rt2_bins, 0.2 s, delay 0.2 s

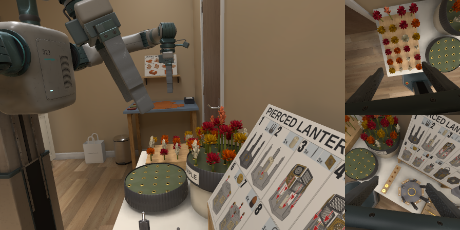R 513 -391 418, 34 16 -93, 43 -90 0, 128. L 529 216 370, 0 0 -100, 6 -100 0, 104. Base. Camera 613 -779 475, -8 97 -23, 100 7 -5

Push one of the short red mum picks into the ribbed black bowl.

0 128 128 128 128 128 128 0 130 126 110 126 122 105 153 128 128 128
